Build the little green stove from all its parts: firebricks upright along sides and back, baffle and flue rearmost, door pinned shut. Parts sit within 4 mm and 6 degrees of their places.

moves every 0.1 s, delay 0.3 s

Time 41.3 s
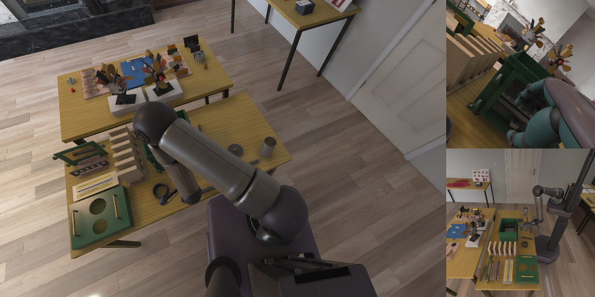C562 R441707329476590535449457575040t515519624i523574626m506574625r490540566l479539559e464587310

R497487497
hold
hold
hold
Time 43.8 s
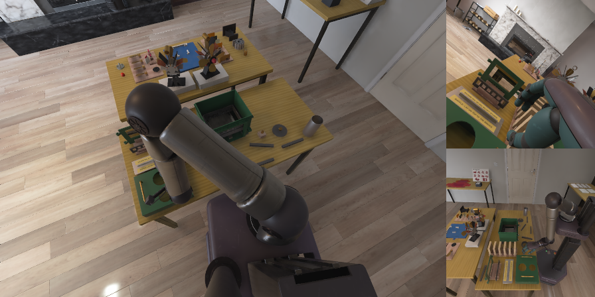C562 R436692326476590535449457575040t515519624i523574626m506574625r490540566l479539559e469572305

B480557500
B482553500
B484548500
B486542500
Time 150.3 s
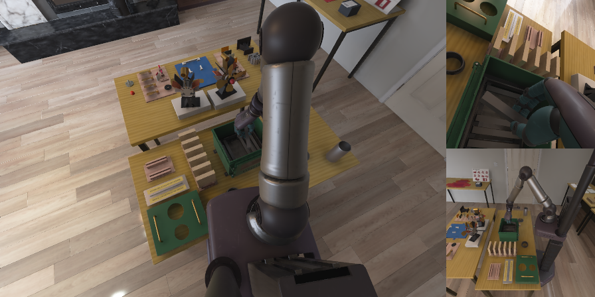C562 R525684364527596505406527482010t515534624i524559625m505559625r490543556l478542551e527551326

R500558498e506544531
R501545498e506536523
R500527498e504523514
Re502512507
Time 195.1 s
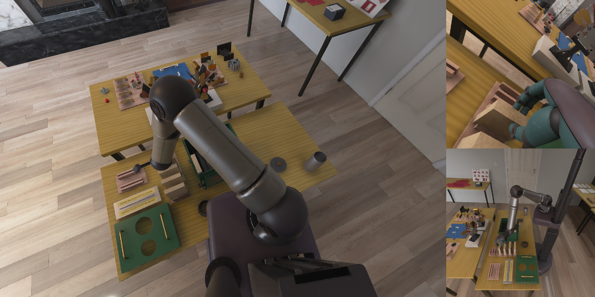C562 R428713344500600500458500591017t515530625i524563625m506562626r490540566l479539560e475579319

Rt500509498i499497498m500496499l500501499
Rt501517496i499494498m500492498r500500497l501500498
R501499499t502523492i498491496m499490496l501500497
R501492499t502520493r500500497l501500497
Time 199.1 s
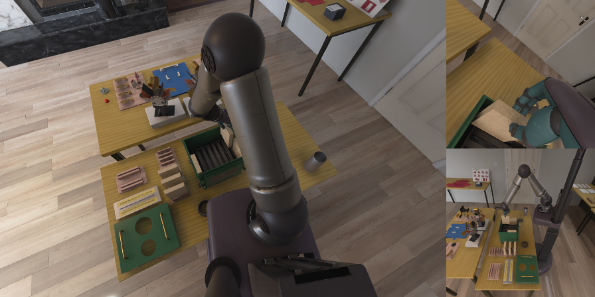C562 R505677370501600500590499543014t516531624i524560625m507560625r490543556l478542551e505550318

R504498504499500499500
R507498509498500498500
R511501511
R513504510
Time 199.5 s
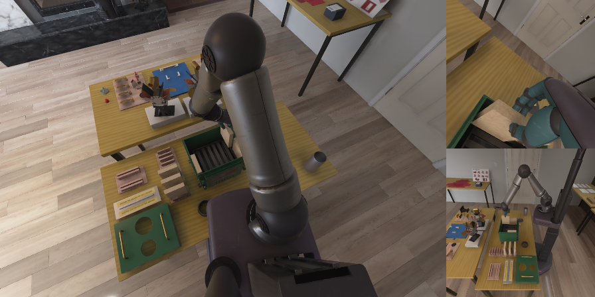C562 R505678370500600500590500543014t516531624i524560625m507560625r490543556l478542551e506550318

R513507507500500499500e497508508
R511510505t501519494i498490497m498489494e495509507
R508512502
R505514501
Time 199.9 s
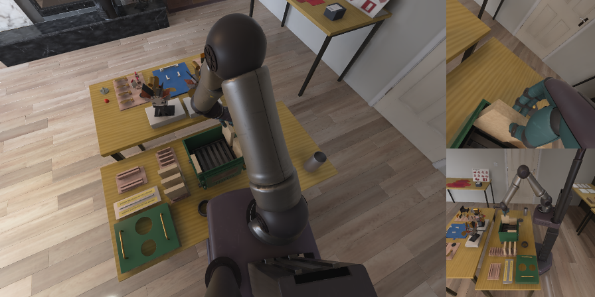C562 R508679374502600498590499543014t516531624i524560625m507560625r490543556l478542551e506552321

R503514500
R502515499
R501515499
R501516499
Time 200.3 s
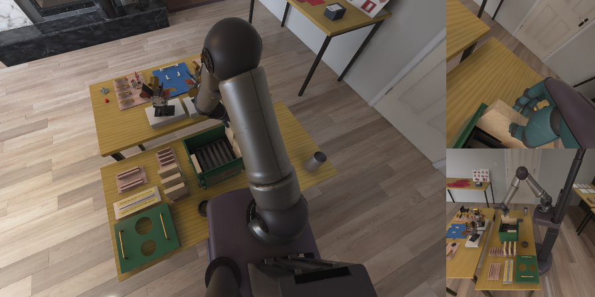C562 R510682375503600498590498543014t516530624i524560626m506559625r490543556l478542551e505554322

R501516499
R501515499
R501510499
R501505499500500501500
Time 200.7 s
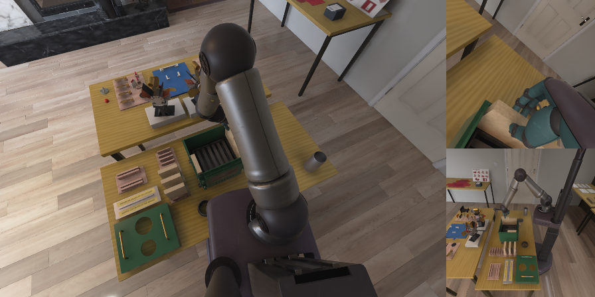C562 R510688375503600498590498543014t515530624i524559626m506559625r490543556l478542551e503558325

hold
hold
hold
R501499499t501515495i499493497m500492496
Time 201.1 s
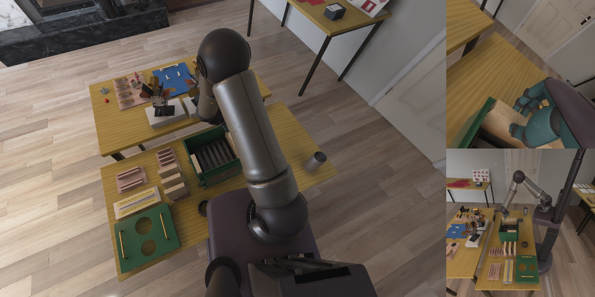C562 R510692375502600498590499543014t515530624i524559626m506559625r490543556l478542551e501561327

R501497499t500505499i500498499m500497499
R501490499t500499500i500501500m500501500
R501482499t500497500i500503500m500503500
R499471498500496500500t500496500i500505500m500505500
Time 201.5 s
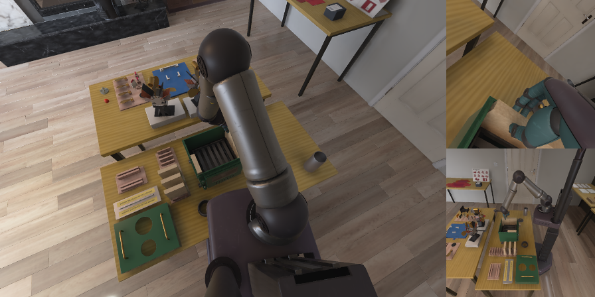C562 R510692375502600498591499543014t515530624i524559625m506559625r490543556l478542551e502561327

R494465495500491500500t500495500i500508500m500507500r500498503l501498502e508474478
R479466487500481500500t500498500i500506500r500497504l500499503
R463471478500472500500i500503500r500500505l501498505
R448481469500466500500t500501500r500500503
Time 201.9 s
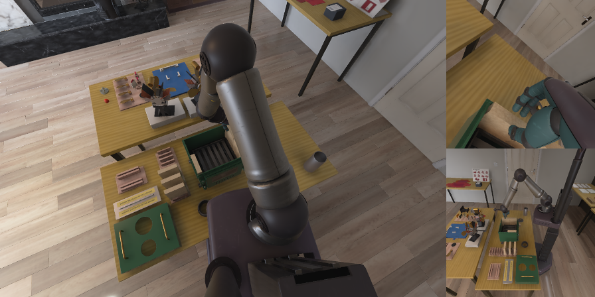C562 R510687375502600498590499544022t515526625i524564625m506564625r490543556l478542551e503558325

R440490465500464500500r500500502l500500502
R436498463500464501500r500500502l500500502
R435504463500466501500r500500502e477497477
R436509462500467501500r500500502
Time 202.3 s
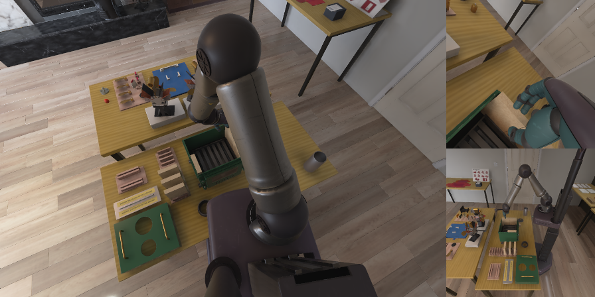C562 R498678368502600499574499567028t515525625i524568625m506568625r490541561l478539556e503549316

R436512462500468501500r500500502l501500502
R437515462500468501500r500500502
R437518463500468501500
R438521464500468501500r500499501
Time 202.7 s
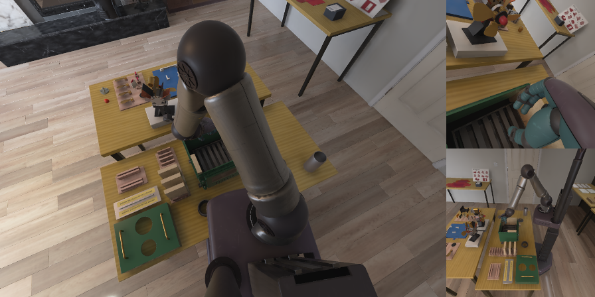C562 R478679357502600500544499590028t515525625i524568625m506568625r490541564l478539558e497548308

R438524464500468501500
R441529465500468501500
R443533466500468501500
R448539470500469501500
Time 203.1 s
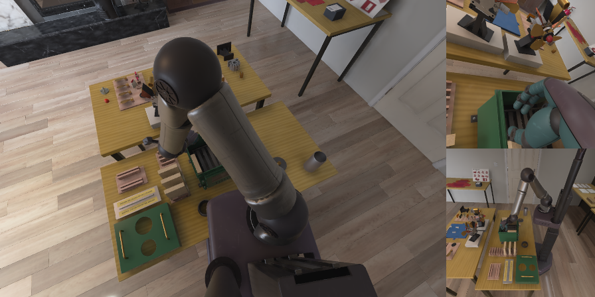C562 R458685346502600500511499599028t515525625i524568625m506568625r490541566l479539559e489551305

R456542474499470501500
R468541481499475501500
R481534488499481502500
R491523493
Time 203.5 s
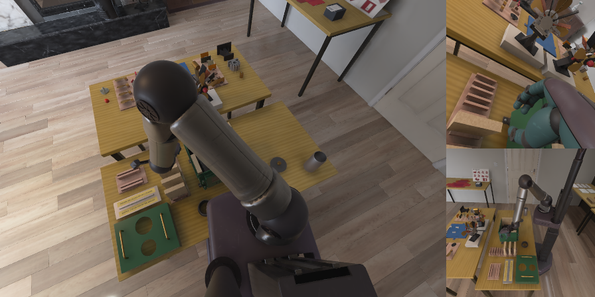C562 R441696336501600501477500597028t515525625i524568625m506568625r490540566l479539559e479559304

R498512497500495501500
R500504498
hold
hold
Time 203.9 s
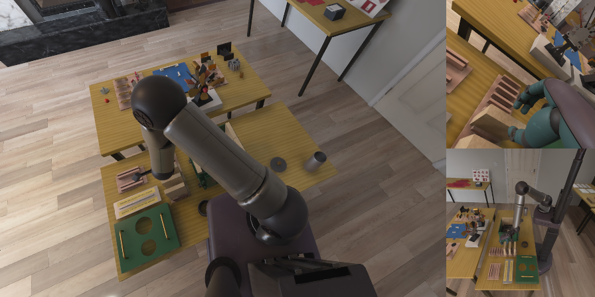C562 R434707332500600500458500591028t515525625i524568625m506568625r490540566l479539559e472570307

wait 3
R502499500
hold
hold
R501499500
hold
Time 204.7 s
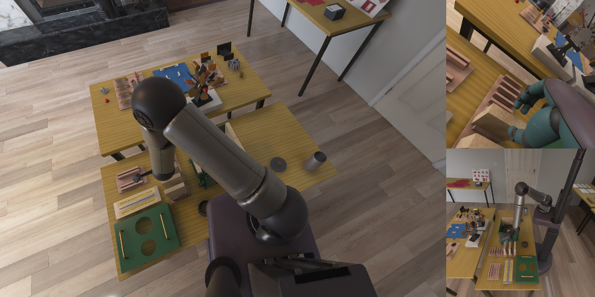C562 R434707332500600500458500591028t515525625i524568625m506568625r490540566l479539559e472570308

hold
R501505499
R501511499
R501517499
R501518499
R501513499
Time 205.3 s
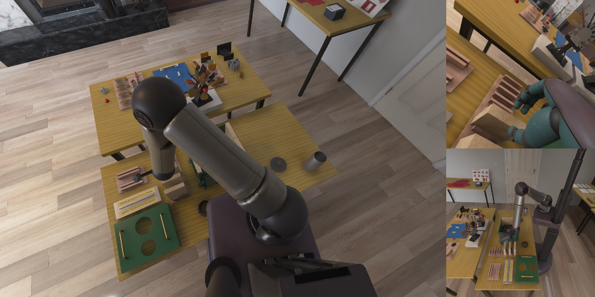C562 R434708332500600500458500591028t515525625i524568625m506568625r490540566l479539559e471571308

hold
hold
hold
hold
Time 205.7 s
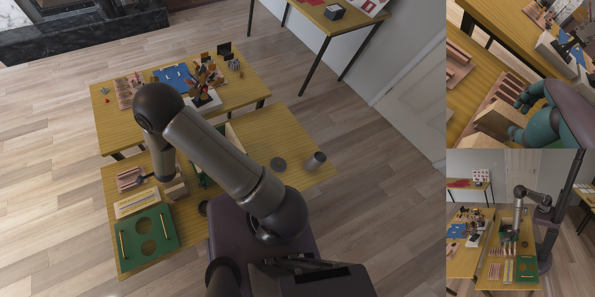C562 R434713332500600500458500591028t515525625i524568625m506568625r490540566l479539559e470575309

Rt500506500i500495500m500496500
hold
Rt500506500i500494500m500496500
Rt500505500i500494500m500496500
Rt500500499i500494500m500496500
Rt500500499i500500499m500495500
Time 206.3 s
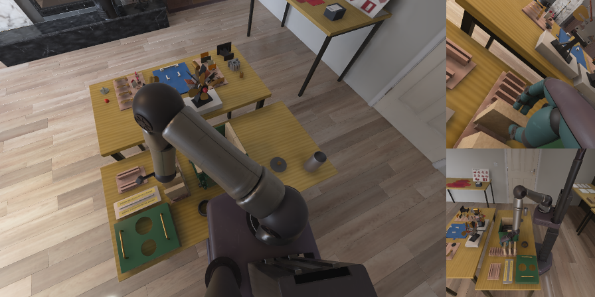C562 R434713332500600500458500591019t515530625i524564626m506564625r490540566l479539559e470576310

Rt500507498i499497499m500499499
Rt501517496i499494498m500497498r500500498l500500498
Rt502523493i498490497m500494497r500500497
Ri498489496m500491496r500500497l501500497
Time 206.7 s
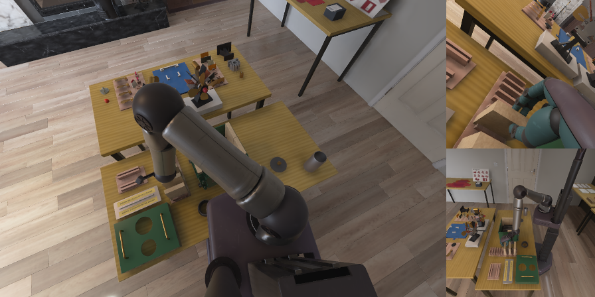C562 R434713332500600500458500591017t515529625i524561626m506561625r490540566l479539559e470576310

R501495500i498488496r500500497
R501488500r500500497l501501498
R501480500r500500497l500500498
R501474499501499501500r500500497l500500498
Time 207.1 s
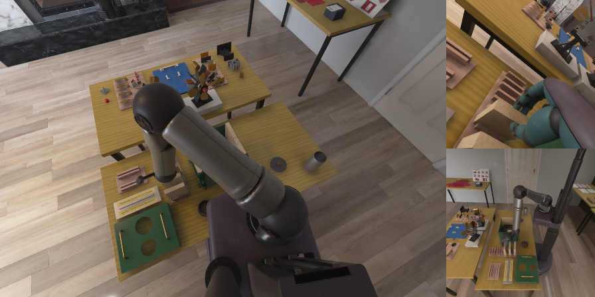C562 R434713332500600500458500591014t515533624i524561626m506562625r490540563l479540557e470576310

R503467500504495502500
R507462502509487505500r500501497l500501498
R513456504515480509500
R519454506520475513500
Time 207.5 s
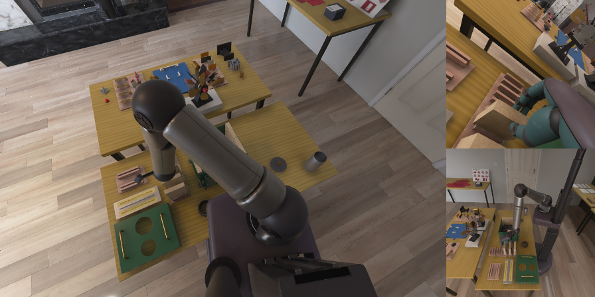C562 R434709332500600500457500591014t515533624i524561626m506562625r490540560l479540555e471572308

R524452508523472518500r500501499l500501498
R526452508523470521500
R529450510520468523500
R531449511516466523500t503520493r499501499
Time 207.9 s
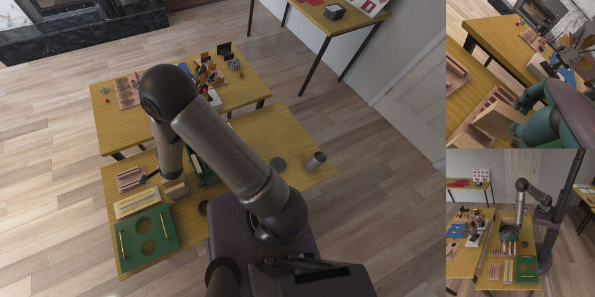C562 R437695335490598515441481579014t515533624i524561626m506562625r490541557l478541552e481563312

R533447514511464520500
R535447516506462513500e555474510
R536449518502462505500e543466491
R536452520499462494500e534461474
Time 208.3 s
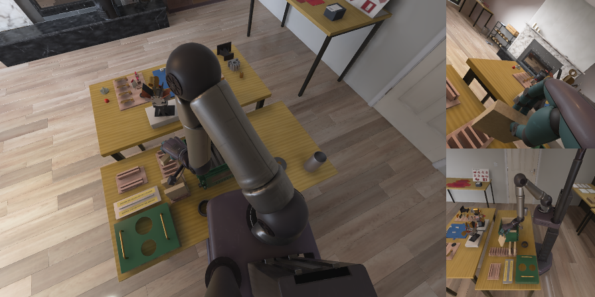C562 R445680339460588527427452549014t515533624i524561626m506562625r490542556l478542551e495560322

R534457520497462484500e525462467
R532463521498465475500e517467464
R529470521501467469500
R524478519504470466500
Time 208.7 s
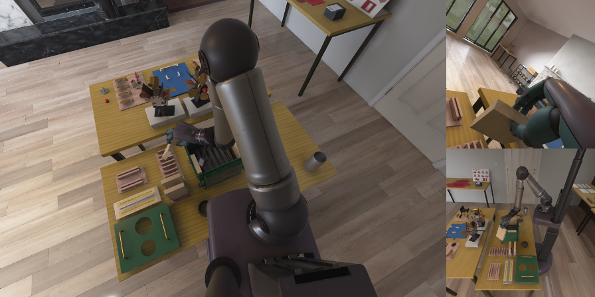C562 R452666343446583513419445520014t515533624i524561626m507562625r490542556l478542551e505552320

R520487517506471467500
R515504514508473471500
R511522511508476478500
R507542507505483486500
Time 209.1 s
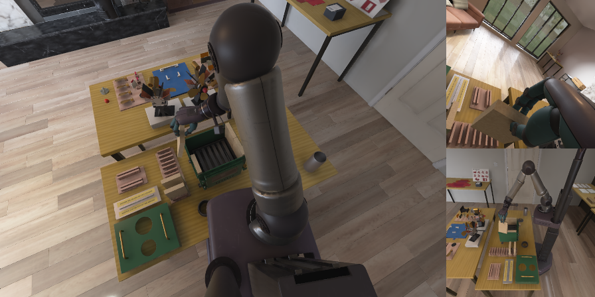C562 R462657348470595495406470487014t515533624i524561626m507562625r490542556l478542551e508543309

R504554503
R503552501
R502541499
R501524499
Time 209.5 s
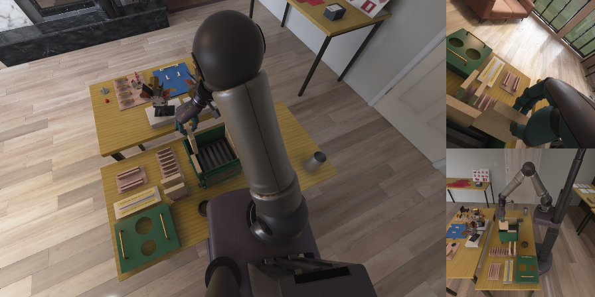C562 R467662352498600499408497460014t515533624i524561626m507562625r490542556l478542551e502546309

R501511498
hold
R501499499501500500500
hold
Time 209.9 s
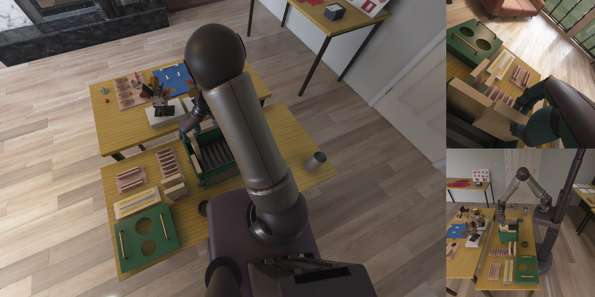C562 R467677352500600499410500457014t515533624i524561626m507562625r490542556l478542551e497554317

hold
R496498501500502501500
R492499502500503502500
R487502500
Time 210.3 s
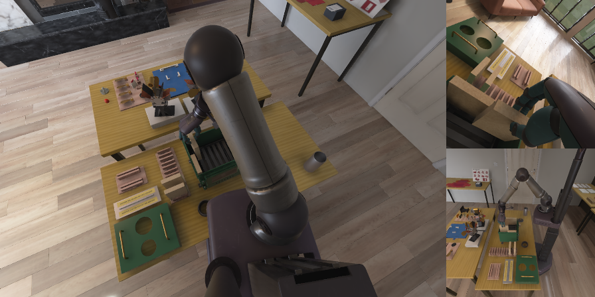C562 R467678352500600500410500457014t515533624i524561626m507562625r490542556l478542551e497554317

R486504497500502502500
R488507494
R491510495
R496512496t504520493m499490495r500501500
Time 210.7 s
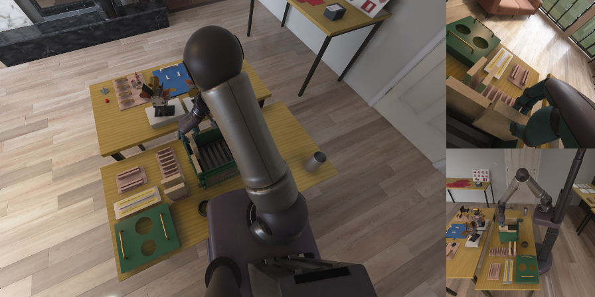C562 R465678353499600500409499459014t515533624i524561626m507562625r490542556l478542551e497555318

R498514498
R500514499
R501515499
R501516499
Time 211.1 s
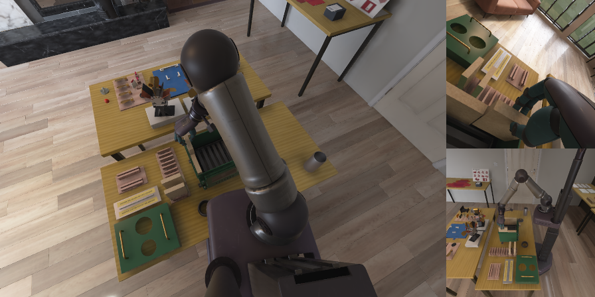C562 R461681352498600499408498460014t515533624i524561626m506562625r490542556l478542551e495557319

R501516499
R501516499
R501515499
hold
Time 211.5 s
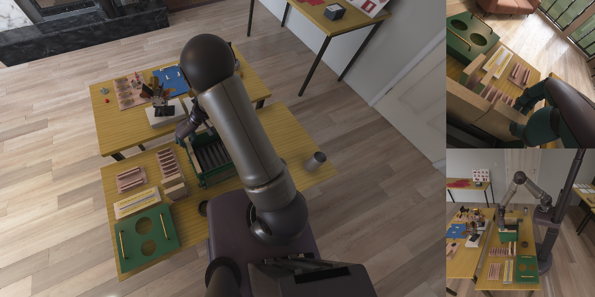C562 R461686352498600499408498460014t516533624i524561626m506562625r490543556l478542551e494560321

R501505499
hold
hold
hold
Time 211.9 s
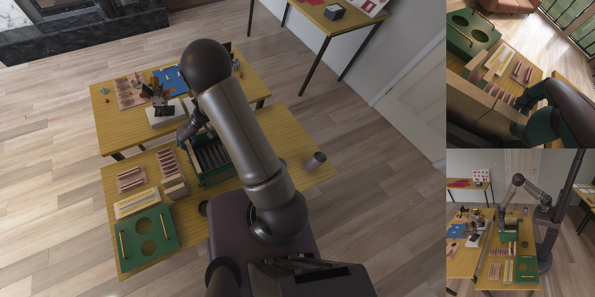C562 R461692351498600499408498460014t516533624i524561626m506562625r490543556l478542551e493564324

Rt502515495i499491497m500493497
R501497499t501505499i500497499m500498499
R501490499t500499500i500501500m500501500
R501482499500501500500t500497500i499503500m500503500
R500473497500505500500t500496500i499505500m500505500
R498470495500510500500t500495500i500506500m500506500r500498503l500498504
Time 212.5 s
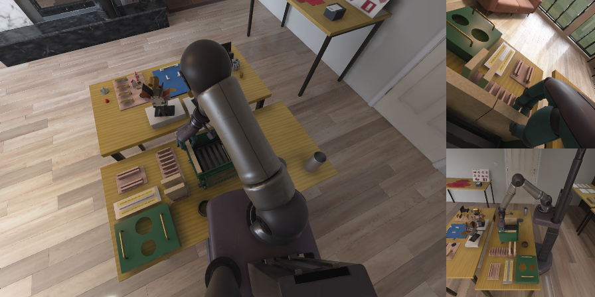C562 R461692352498600500408498460015t516532624i525561626m506562625r490543556l478542551e493564324

R493475488500520499500m500503500r500497504l500499503
R488484481500530499500i500502500r500500505l501498506
R483495474500538500500r500500503
R480504469500541500500r500500502l500500503
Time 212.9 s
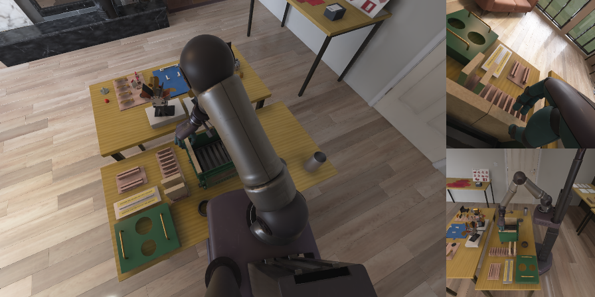C562 R461686351498600500407498464024t516528625i524567626m506567625r490542557l478541552e494559321

R480511466500541500500i500499500r500500502l500500502e487492476
R481516465499539499500r500500502e466500465
R481520465499539499500r500500502e450509453
R481523466500539499500r500500502l501500501e440516442
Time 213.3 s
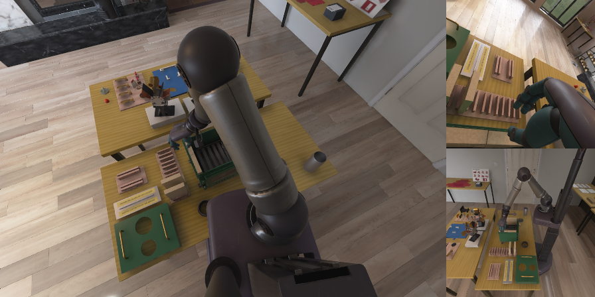C562 R455683345498600500400498498028t515525625i524569626m506568625r490541562l478539557e495552313

R480526467501540499500t500501500e437523432
R480529467501541499500r500500501e437531421
R480532469501542499500r500499501e442538416
R481535471501541499500e448545412
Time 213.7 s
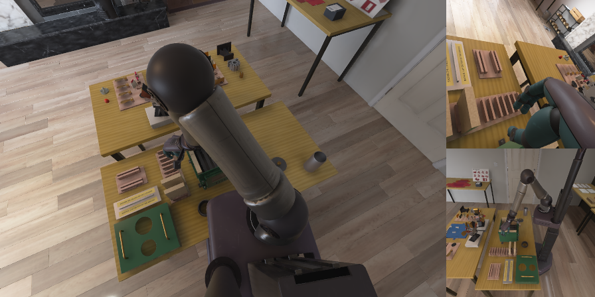C562 R449688334499600499408499539028t515525625i524568626m506568625r490541564l478539559e483553301

R483534476501537500500
R488530482501530501500
R492522489501520501500
R496513494501512501500
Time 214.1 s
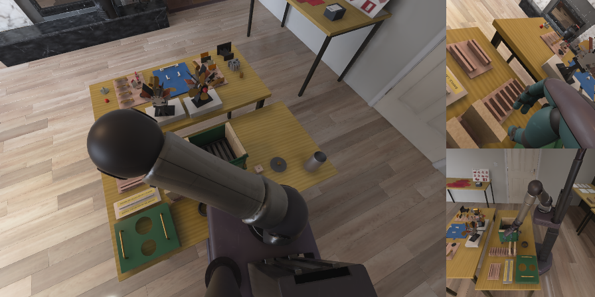C562 R443698325501600500434501575027t516526625i524568626m506568625r490540566l479539559e466563278

hold
hold
hold
hold
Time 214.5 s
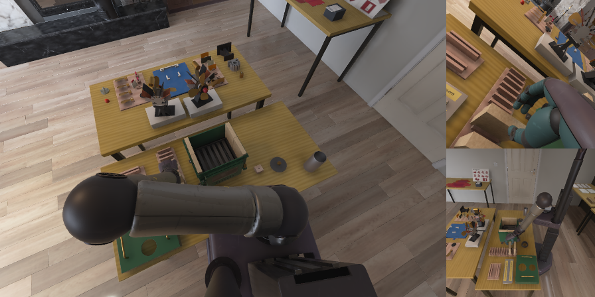C562 R440706320500600500456500590027t516526625i524568626m506568625r490540566l479539559e458575261

R501499500
R501503500
R502509500
R502515500
R501518500
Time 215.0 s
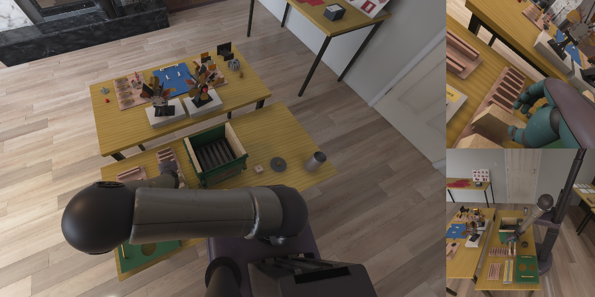C562 R439707320500600501458499591027t516526625i524568626m506568625r490540566l479539559e458576259

R501515501
R501510500
hold
hold
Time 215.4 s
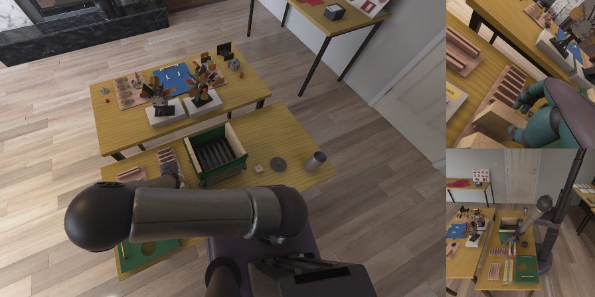C562 R440711320500600501457500590027t516526625i524568626m506568625r490540566l479539559e456579259

hold
hold
Rt499506500i500493500m500496501
hold
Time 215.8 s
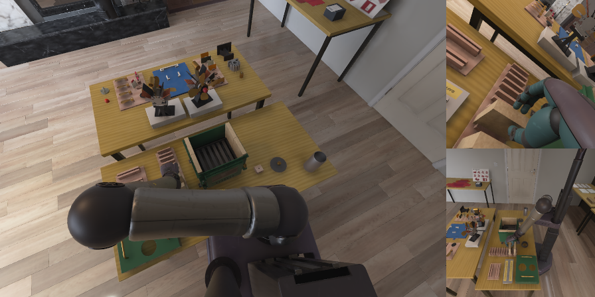C562 R440713320500600501458499591027t516526625i524568626m506568625r490540566l479539559e455582260

Rt500506500i500493500m500495500
Ri500497499m500494499
Rt500500499m500494499
Rt500503499i499496499m500499500
Rt501512497i499493499m500498499r500500499l500500499
